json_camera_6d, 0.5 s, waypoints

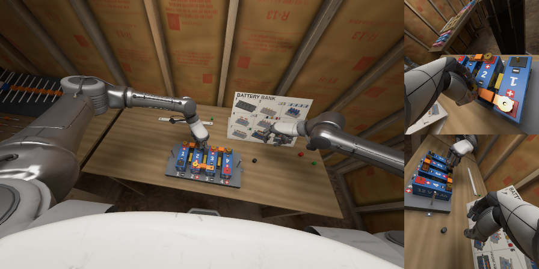R 340 37 664, 0 56 83, -78 -52 35, 29, tips 15 28 134, 26 73 135, 7 73 135, -11 44 71. L -16 54 732, 1 56 83, -66 -62 43, 14, tips 16 -36 134, 27 -66 135, 7 -66 134, -11 -47 60. Base. Head 5 55. Camera 760, 0 -57 -82
{"right": {"position": [0.340, 0.037, 0.664], "rotation": [-0.629, 0.642, -0.438, -0.777, -0.520, 0.354], "gripper": 0.029, "thumb": [0.015, 0.028, 0.134], "index": [0.026, 0.073, 0.135], "middle": [0.007, 0.073, 0.135], "ring": [-0.011, 0.044, 0.071]}, "left": {"position": [-0.016, 0.054, 0.732], "rotation": [-0.752, 0.549, -0.365, -0.659, -0.620, 0.426], "gripper": 0.014, "thumb": [0.016, -0.036, 0.134], "index": [0.027, -0.066, 0.135], "middle": [0.007, -0.066, 0.134], "ring": [-0.011, -0.047, 0.060]}, "base": [0.000, 0.000, 0.000], "head": [0.093, 0.961]}

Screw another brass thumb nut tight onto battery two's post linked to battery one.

{"right": {"position": [0.340, 0.037, 0.664], "rotation": [-0.634, 0.639, -0.436, -0.773, -0.523, 0.359], "gripper": 0.029, "thumb": [0.015, 0.028, 0.134], "index": [0.026, 0.073, 0.136], "middle": [0.006, 0.074, 0.135], "ring": [-0.011, 0.044, 0.070]}, "left": {"position": [-0.015, 0.056, 0.731], "rotation": [-0.936, -0.288, 0.201, 0.351, -0.767, 0.537], "gripper": 0.000, "thumb": [0.017, -0.059, 0.125], "index": [0.023, -0.054, 0.131], "middle": [0.006, -0.055, 0.131], "ring": [-0.011, -0.047, 0.060]}, "base": [0.000, 0.000, 0.000], "head": [0.095, 0.961]}
